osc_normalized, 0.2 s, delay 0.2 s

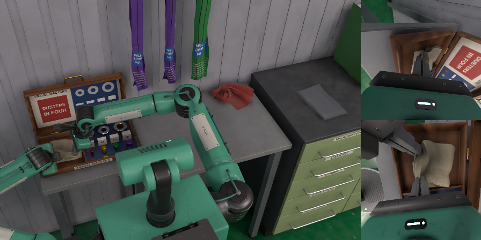R 604 149 42, 16 30 -94, 99 1 17, 4. L 602 227 40, 61 -27 -74, 76 -5 65, 2. Base. Camera -527 228 1282, 64 -30 -70, -40 -92 3

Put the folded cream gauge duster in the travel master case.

[0.000, -0.001, -0.007, -0.002, 0.003, -0.001, 0.75, -0.001, -0.001, -0.008, -0.001, 0.004, -0.001, 0.74, 0.000, 0.000, 0.000]
